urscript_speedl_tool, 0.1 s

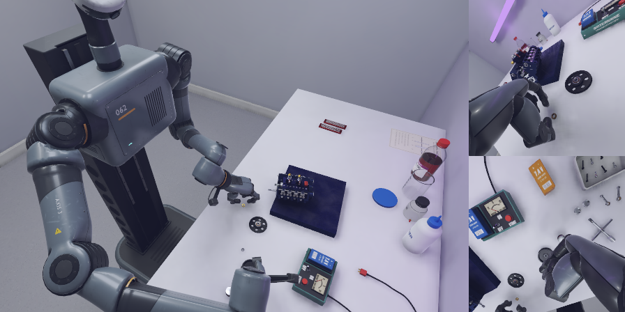R 56 729 319, 7 42 91, -5 91 -42, 0, tips 24 43 81, 23 47 124, 6 44 75, -13 40 67. L 35 815 578, 8 99 9, -98 10 -18, 10, tips 17 -28 108, 26 -65 109, 6 -44 75, -13 -40 67. Camera 832, 0 71 71, 100 0 0

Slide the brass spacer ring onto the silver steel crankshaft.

speedl(in_tool([0.000, 0.000, 0.000, 0.00, 0.00, 0.00]), a=5) # right
rq_move(255) # right
set_thumb([0.000, 0.000, 0.000]) # right
set_index([0.000, 0.000, 0.000]) # right
set_middle([0.000, 0.000, 0.000]) # right
set_ring([0.000, 0.000, 0.000]) # right
speedl(in_tool([0.008, 0.017, 0.052, 0.00, 0.00, 0.00]), a=5) # left
rq_move(229) # left
set_thumb([0.000, 0.000, 0.000]) # left
set_index([0.000, 0.000, 0.000]) # left
set_middle([0.000, 0.000, 0.000]) # left
set_ring([0.000, 0.000, 0.000]) # left
